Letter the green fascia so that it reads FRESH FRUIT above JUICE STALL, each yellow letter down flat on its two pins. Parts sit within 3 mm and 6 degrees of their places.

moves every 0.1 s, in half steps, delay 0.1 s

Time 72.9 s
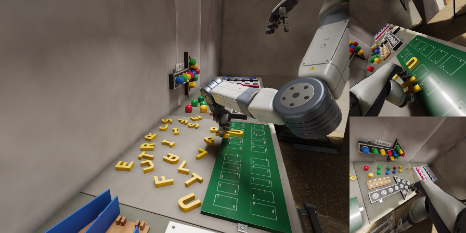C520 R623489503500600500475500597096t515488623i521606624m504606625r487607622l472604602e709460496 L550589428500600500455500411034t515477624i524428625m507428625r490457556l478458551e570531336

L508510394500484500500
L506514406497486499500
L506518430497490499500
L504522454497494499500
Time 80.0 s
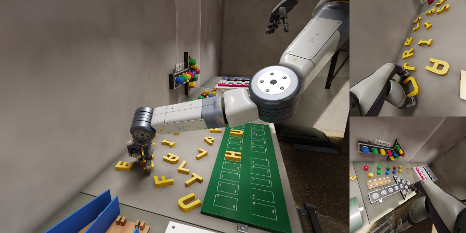C520 R622490503500600500475500597096t515488623i521606624m504606625r487607622l472604602e709460496 L473597398500600500538500407049t515486625i524422625m507422625r490460560l479460555e554528351

L539442496500526500500
L571454492500548500500r500499497l500499498
L597472488499566498500e524486449
L610486488499576498500e524488454
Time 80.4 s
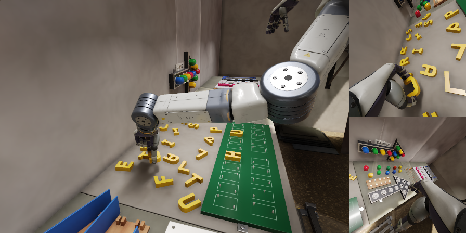C520 R623489503500600500475500597096t515488623i521606624m504606625r487607622l472604602e709460496 L487589396500600499506499400049t515486625i524422625m507422625r490459558l479460552e557525342

L613496488499578498500r499499498l500499499e522490462
L611500489501578497500e522492469
L613502488501578497500e518490471
L613502488501578497500
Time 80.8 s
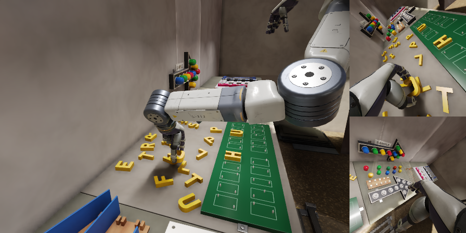C520 R623489503500600500475500597096t515488623i521606624m504606625r487607622l472604602e709460496 L508588394499600499456499410049t515486625i524422625m507422625r490458556l478459551e562523335

L613502488499578498500
L611502489499578498500
L611502489499578498500
L613502488498578497500
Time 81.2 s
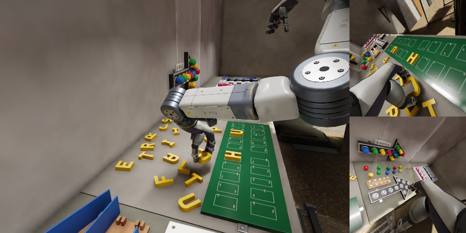C520 R623489503500600500475500597096t515488623i521606624m504606625r487607622l472604602e709460496 L527588392499600499422498438049t515486625i524422625m507422625r490458556l478459551e565521329

L613502488498578497500
L613502488499578498500
L613504488499578498500
L613506488499576498500
